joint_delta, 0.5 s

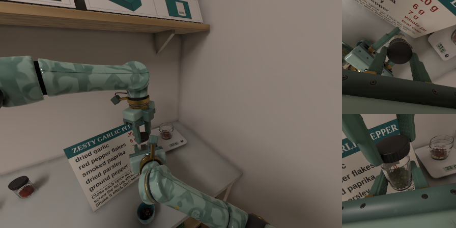R joints 45 5 -59 109 134 85 27, 557 56 156, 94 26 -24, 27 -96 0, 42. L joints 125 9 -114 71 152 -98 140, 548 49 219, 0 0 -100, 83 -56 0, 46. Torso joints 304. Base. Camera 170 -10 507, 87 -10 -48, -12 -99 0

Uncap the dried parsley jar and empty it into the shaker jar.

R497511498489490458519490 L561549524531557427479490
